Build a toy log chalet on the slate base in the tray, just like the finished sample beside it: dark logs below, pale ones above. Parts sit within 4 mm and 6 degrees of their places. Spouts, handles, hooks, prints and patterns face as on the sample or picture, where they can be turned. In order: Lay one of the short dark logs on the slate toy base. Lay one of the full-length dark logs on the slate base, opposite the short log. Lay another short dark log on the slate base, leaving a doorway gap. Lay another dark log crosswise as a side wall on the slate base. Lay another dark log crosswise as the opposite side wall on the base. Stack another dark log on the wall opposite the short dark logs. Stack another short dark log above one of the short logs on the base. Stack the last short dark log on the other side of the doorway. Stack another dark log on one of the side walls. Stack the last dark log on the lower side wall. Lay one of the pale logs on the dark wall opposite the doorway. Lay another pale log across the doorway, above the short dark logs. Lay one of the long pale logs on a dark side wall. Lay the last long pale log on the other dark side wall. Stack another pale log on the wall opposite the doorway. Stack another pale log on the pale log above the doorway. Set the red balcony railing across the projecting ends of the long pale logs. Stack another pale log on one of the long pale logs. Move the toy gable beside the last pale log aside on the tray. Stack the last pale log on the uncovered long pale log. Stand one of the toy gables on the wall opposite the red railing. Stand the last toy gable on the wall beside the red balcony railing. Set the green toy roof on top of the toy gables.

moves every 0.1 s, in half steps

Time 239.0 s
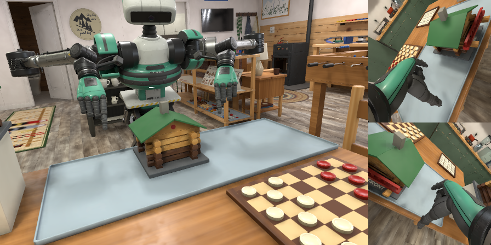C518 R435552423500600499539499408072t515488623i515605624m506544574r490540566l478539560e348509483 L529553453499600500519501598072t515512622i515394623m506456574r490459566l479461559e582506547

R481512502
hold
hold
hold
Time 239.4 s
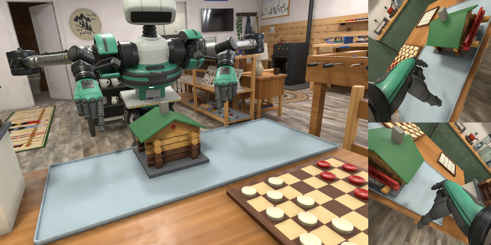C518 R432553423500600499539499408072t515488623i515605624m506544574r490540566l478539560e346508485 L529553453499600500519500598072t515512622i515394623m506456574r490459566l479461559e582506547

hold
hold
R500500500
hold
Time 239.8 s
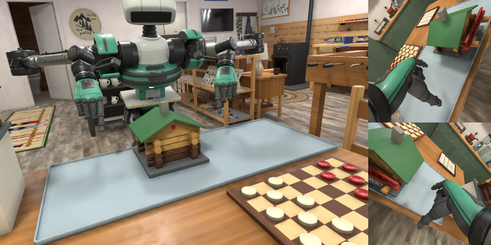C518 R432553423500600499539499408072t515488623i515605624m506544574r490540566l478539560e346509485 L529553453499600500519501598072t515512622i515394623m506456574r490459566l479461559e582506547

hold
hold
hold
hold
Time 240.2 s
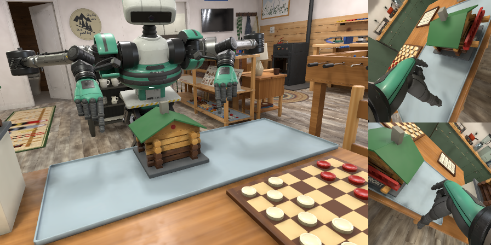C518 R432554423500600499539499408072t515488623i515605624m506544574r490540566l478539560e346509485 L529553453499600500519500598072t515512622i515394623m506456574r490459566l479461559e582506547

done
